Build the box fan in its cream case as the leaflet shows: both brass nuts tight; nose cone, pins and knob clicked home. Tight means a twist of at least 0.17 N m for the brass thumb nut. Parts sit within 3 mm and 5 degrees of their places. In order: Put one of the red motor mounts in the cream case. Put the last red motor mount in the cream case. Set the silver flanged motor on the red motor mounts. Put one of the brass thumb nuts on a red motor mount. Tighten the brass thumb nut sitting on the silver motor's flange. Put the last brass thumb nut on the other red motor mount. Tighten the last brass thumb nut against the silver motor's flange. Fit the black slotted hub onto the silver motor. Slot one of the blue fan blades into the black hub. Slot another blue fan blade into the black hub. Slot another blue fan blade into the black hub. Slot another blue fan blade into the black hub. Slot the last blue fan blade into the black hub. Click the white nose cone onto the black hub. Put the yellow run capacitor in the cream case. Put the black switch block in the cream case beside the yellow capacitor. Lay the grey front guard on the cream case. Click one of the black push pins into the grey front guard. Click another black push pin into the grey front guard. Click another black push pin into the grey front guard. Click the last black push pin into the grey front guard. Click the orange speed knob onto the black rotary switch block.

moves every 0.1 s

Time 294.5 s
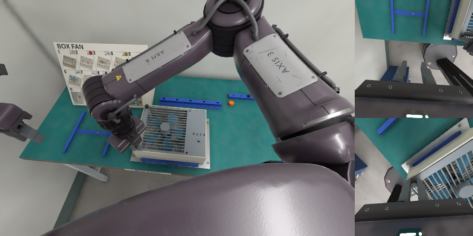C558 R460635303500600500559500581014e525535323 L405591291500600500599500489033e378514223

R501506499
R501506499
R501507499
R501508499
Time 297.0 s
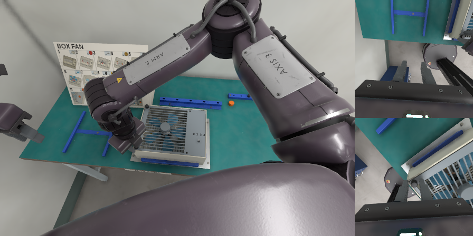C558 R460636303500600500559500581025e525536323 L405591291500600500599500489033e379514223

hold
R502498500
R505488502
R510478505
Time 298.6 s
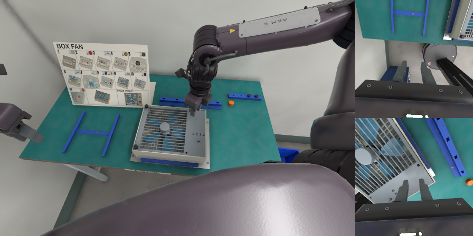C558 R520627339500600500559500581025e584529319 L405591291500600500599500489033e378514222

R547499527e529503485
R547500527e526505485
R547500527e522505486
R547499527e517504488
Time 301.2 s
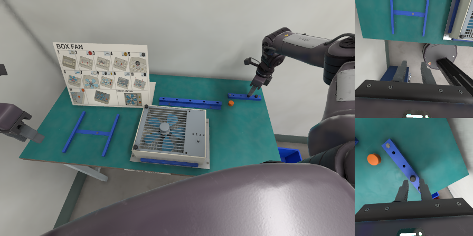C558 R597651385500600500558500581025e593551316 L405591291500600500599500489033e378514222

R497511499
R498512499
R499509498
R499505498
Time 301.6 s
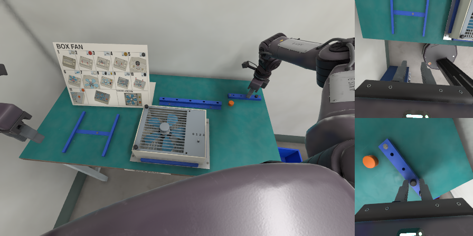C558 R597657385500600500558500581025e591554317 L405591291500600500599500489033e378514222

R500502499
hold
hold
R499499498500500500475
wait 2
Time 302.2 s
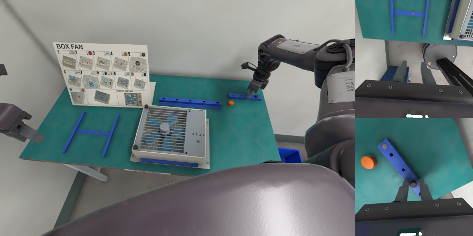C558 R597658385500600500558500581025e591554317 L405591291500600500599500489033e378514222

hold
hold
hold
R500496498
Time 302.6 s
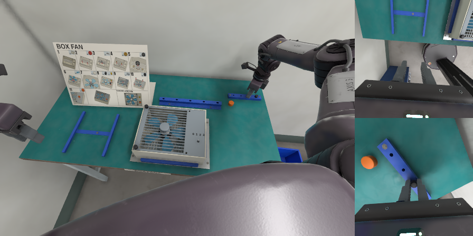C558 R597658385500600500558500581014e591554317 L405591291500600500599500489033e378514222

R500485498
R500472499
R499458498
R497449497
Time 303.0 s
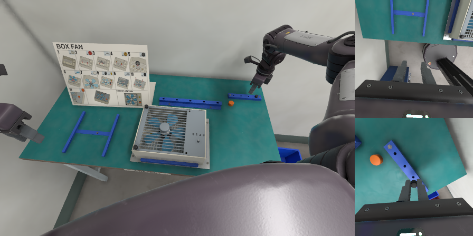C558 R597646385500600500558500581014e595548314 L405591291500600500599500489033e378514222

R490448493
R479452489
R467464484
R458476479
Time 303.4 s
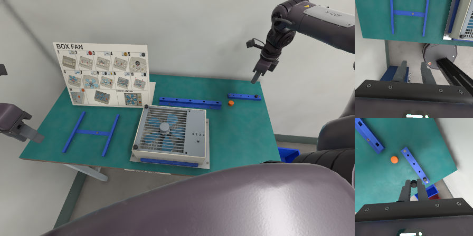C558 R588626381500600501558499581014e600540309 L405591291500600500599500489033e378514222

R452488476
R450495475e500495499
R450499475e495491503
R450499476e492492506
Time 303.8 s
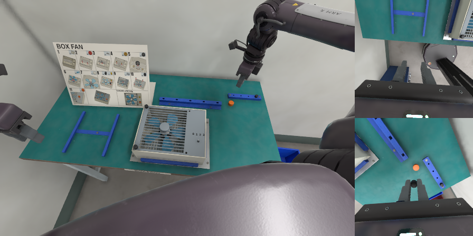C558 R567623371501600500558499581014e602537308 L405591291500600500599500489033e378514222

R450500475e489497509
R450500475e486497511
R450499476500501501500e483492512
R450498476e478489514
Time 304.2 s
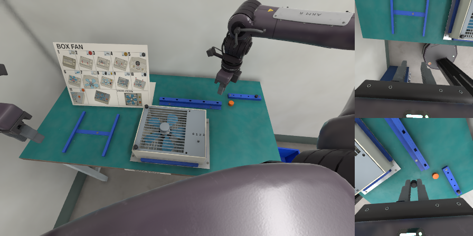C558 R544623360500600500559499581014e597535312 L405591291500600500599500489033e378514222

R450499475e475491515
R452500475
R452501476
R455504478
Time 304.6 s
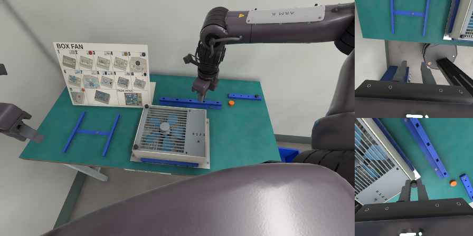C558 R522624350500600500559499581014e586532319 L405591291500600500599500489033e378514222

R469511485
R484517491
R494514496
R500508499
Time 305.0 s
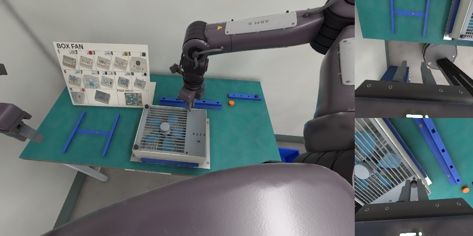C558 R513629345500600500559500581014e579535322 L405591291500600500599500489033e378514222

R501503499
R501500499
hold
hold
R501500500
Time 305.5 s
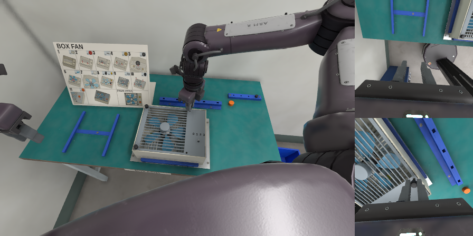C558 R513630345500600500559500581014e578535322 L405591291500600500599500489033e378514222

R501501500
R501503499
R501504499
R500505499
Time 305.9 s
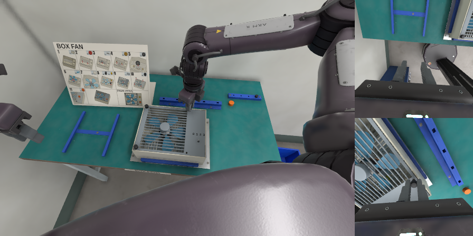C558 R513632346500600500559500581014e578536323 L405591291500600500599500489033e378514222

R500505499
R501505499
R501505499
R501506499
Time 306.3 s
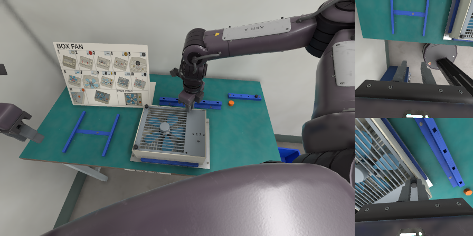C558 R513634346500600500559500581014e578537323 L405591291500600500599500489033e378514222

R501507499
R501506499
R501507499
R501508499
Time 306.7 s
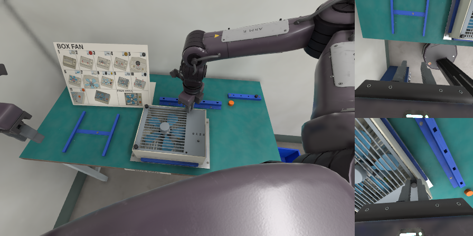C558 R513635346500600501559499581014e577537324 L405591291500600500599500489033e378514223

R501509499e495501502
R501509499
R501509499
R501500500
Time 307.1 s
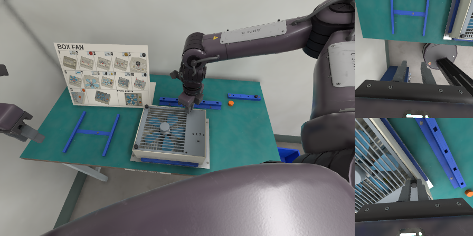C558 R513636347500600501559499581014e577537324 L405591292500600501599500489033e378514224

R501500499
hold
hold
hold
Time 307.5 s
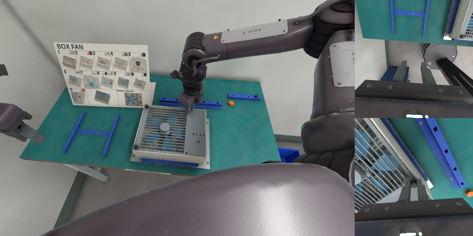C558 R513636346500600500559500581014e577537323 L405591291500600500599500489033e378514223

hold
R501499499
R500498499
hold
hold
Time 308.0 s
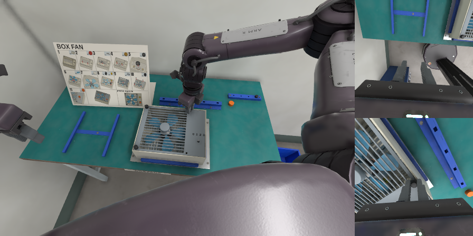C558 R513636345500600500559500581014e577537323 L405591291500600500599500489033e378514222

hold
R501498499500500500511
hold
hold
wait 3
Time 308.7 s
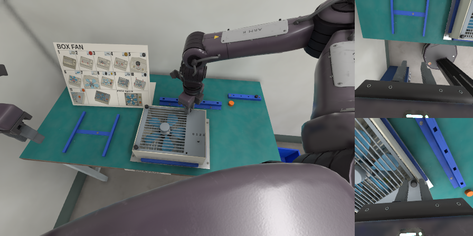C558 R513636346500600500559500581025e577537323 L405591291500600500599500489033e378514222

R501498499
R503488500
R509479503
R524480509500501500500
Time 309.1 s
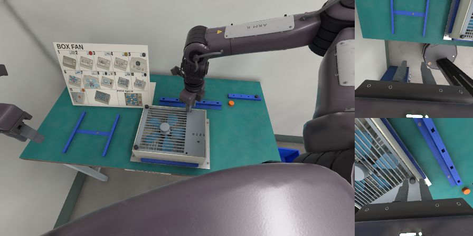C558 R514632346500600500559500581025e579535322 L405591291500600500599500489033e378514222

R539486514500502500500
R547493517499503500500
R549498519499503500500
R548500519500502500500e522501486
